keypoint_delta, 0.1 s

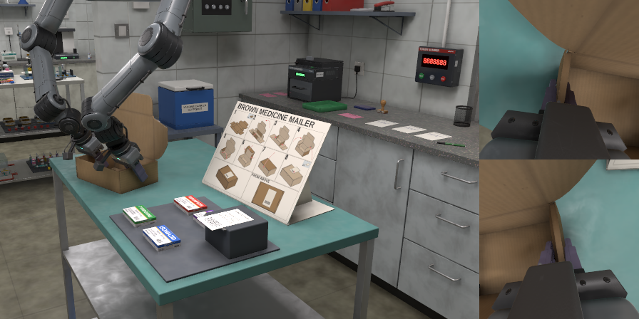R -320 521 1501, 32 84 44, 78 3 -63, 23. L -484 534 1655, 34 85 41, 77 0 -63, 13. Base. Camera 560, 0 29 96, 100 -1 0

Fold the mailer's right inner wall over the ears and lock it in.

R508510506517499494503496504 L498507501494496511515496494 B500500500
